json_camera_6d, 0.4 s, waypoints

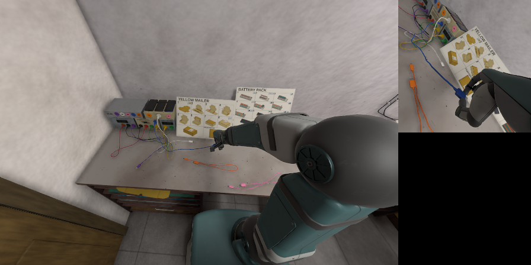R 104 71 733, 8 65 75, -26 -72 65, 4, tips 17 33 107, 19 60 108, 6 45 63. Base. Camera 757, 0 -68 -74
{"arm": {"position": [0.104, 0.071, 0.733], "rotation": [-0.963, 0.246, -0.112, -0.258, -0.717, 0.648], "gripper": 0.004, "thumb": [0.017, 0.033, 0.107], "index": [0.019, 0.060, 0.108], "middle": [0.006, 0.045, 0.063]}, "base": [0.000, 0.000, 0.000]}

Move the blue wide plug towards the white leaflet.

{"arm": {"position": [0.112, 0.021, 0.789], "rotation": [-0.981, 0.177, -0.082, -0.186, -0.722, 0.667], "gripper": 0.000, "thumb": [0.019, 0.050, 0.097], "index": [0.021, 0.042, 0.097], "middle": [0.006, 0.044, 0.063]}, "base": [0.000, 0.000, 0.000]}
